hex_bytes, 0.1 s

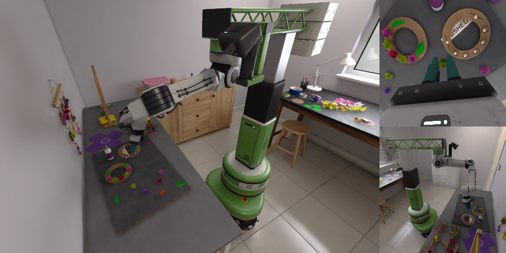R -338 646 757, -32 95 -2, -7 0 100, 21. Base. Camera 727, -1 55 84, 100 2 0

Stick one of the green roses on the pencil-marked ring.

8058EB82B7DF81D86EC9D800800800
